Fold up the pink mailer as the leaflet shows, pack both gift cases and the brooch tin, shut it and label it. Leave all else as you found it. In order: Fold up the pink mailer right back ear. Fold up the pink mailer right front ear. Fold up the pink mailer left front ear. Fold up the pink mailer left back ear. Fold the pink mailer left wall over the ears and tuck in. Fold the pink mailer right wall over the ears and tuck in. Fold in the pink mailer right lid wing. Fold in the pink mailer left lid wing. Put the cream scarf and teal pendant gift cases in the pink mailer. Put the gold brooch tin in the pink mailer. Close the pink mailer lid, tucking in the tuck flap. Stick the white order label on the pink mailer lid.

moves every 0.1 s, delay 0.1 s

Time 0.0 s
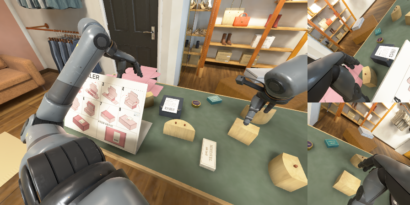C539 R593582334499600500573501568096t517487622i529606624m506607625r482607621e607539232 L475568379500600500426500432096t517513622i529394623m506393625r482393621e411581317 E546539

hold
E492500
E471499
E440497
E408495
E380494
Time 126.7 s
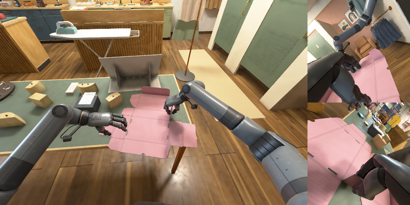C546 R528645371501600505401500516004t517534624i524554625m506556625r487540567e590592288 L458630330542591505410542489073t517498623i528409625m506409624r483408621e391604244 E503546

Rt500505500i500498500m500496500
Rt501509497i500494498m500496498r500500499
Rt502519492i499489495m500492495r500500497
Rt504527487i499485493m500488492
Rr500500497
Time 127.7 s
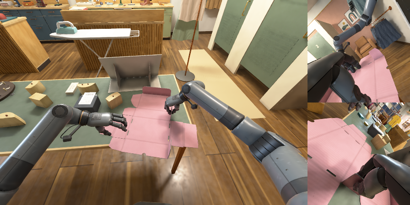C546 R528645371501600505401500516000t517538623i524552625m506552624r487540560e590592288 L458630330542591505410542489073t517498623i528409625m506409624r483408621e391604244 E503546

R500499499
R500498499
Rr500501499
hold
hold
R504500503501498500500r500501499
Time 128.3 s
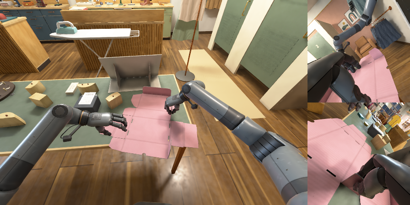C546 R528645371501600505401500516000t517538623i524552625m506552624r487541558e590592288 L458630330542591505410542489073t517498623i528409625m506409624r483408621e391604244 E503546

R508500505501495500500
R509500506500494500500
R508499506500494500500
R508499506500494500500
R509499506500494500500
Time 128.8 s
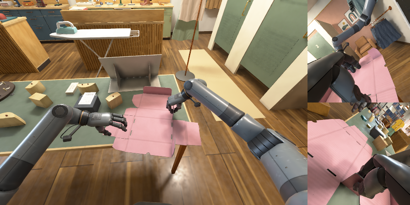C546 R532645374501600506400500507000t517538623i524552625m506551624r487542557e588590291 L458630330542591505410542489073t517498623i528409625m506409624r483408621e390603244 E503546

R509499506500494500500
R509499506500494500500
R508500506500494500500
R508499505500494500500
R505499503500496500500
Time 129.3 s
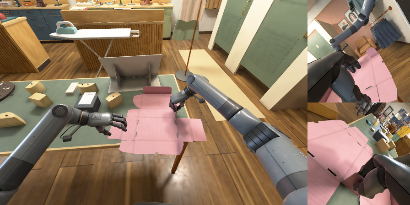C546 R536645377500600505400500495000t517538623i524552625m506551624r487542557e585587295 L458630330542591505410542489073t517498623i528409625m506409624r483408621e390604244 E503546

Rt503519493i499487495m500492496r500501500
Rt501507498i500496499m500497499r500501500
Rt500499500i500501500m500501500r500499500
Rt500499500i500502500r500499500
Rt500499499m500502499
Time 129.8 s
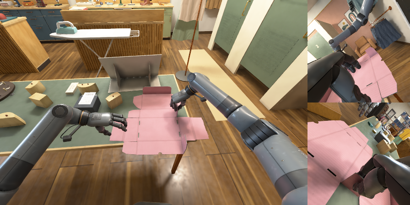C546 R537644377499600505400500493000t517536623i524553625m506553624r487542557e584586296 L458630330542591505410542489073t517498623i528409625m506409624r483408621e390603244 E503546

Rt500498500i500502500m500502500
Rt500495500i501506500m500507500r500500502
Rt500489500i501512500m500512500r500499505
Rt500489500i501510499m500513500r500499505
Rt500493500i501510499r500499506
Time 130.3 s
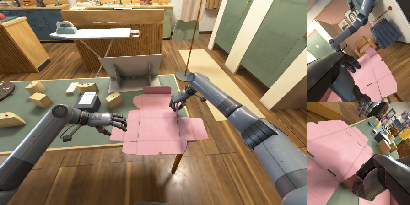C546 R537644377500600505400500493013t517530623i525560625m506560624r487541559e584586296 L458630330542591505410542489073t517498623i528409625m506409624r483408621e391603244 E503546

Rm500505501r500499505
Ri500503500
R500497500r500500502
R499480499
R498463497500501500500e514488499
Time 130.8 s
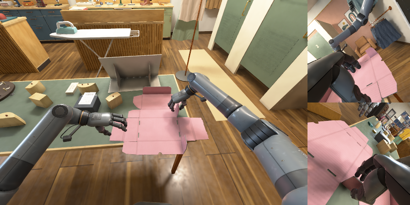C546 R537643377500600505400500493030t517523623i526569624m506570625r487540566e585585295 L458630330542591505410542489073t517498623i528409625m506409624r483408621e391603244 E503546

R494466487499506500500
R489479475497511500500
R485490468496514500500
R483495465496516501500
R482497464496516501500
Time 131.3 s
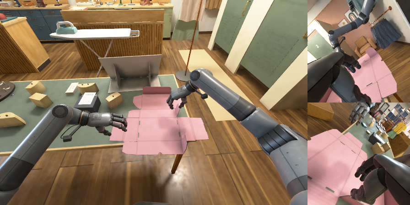C546 R532630366501600501401500511030t517523623i526569624m506570625r487540566e598587286 L458630330542591505410542489073t517498623i528409625m506409624r483408621e390604244 E503546

R483497466496515501500
R489498478497509501500
hold
hold
R500501501
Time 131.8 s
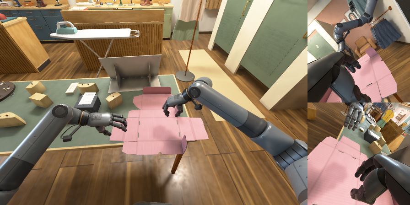C546 R526629355499600497404500528030t517523623i526569624m506570625r487540566e602589280 L458630330542591505410542489073t517498623i528409625m506409624r483408621e391604244 E503546

hold
hold
Rt500495501i501506501m500506500
Rt500489501i501511501m500511500
Rt500485500i501515500m500515500
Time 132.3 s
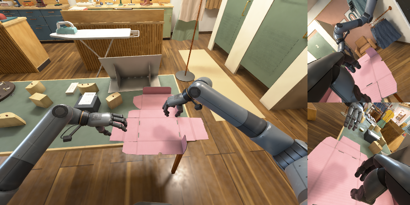C546 R526629355499600497404500527036t517521624i526573625m506573625r487540566e602589280 L458630330542591505410542489073t517498623i528409625m506409624r483408621e391604244 E503546

Rt500483500i502517500m500517500
Rt500482500i502517500m500517500
Rt501486500i502517499m500517499
Rt500485498i501511499m500515500
Rt500490498i501506499m500510500
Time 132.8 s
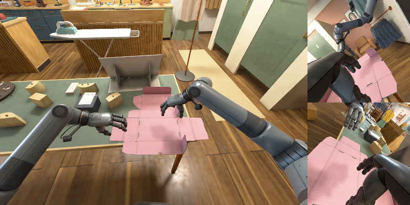C546 R526629355499600497404500527088t517495624i528600625m506600625r487540566e602589280 L458630330542591505410542489073t517498623i528409625m506409624r483408621e391604244 E503546

Ri500504499
hold
Lt500502500i500496500m500509498r500504500
Lt500507500i501491500m500530487r502523494
Lt500512499i501490500m500541468r504546473
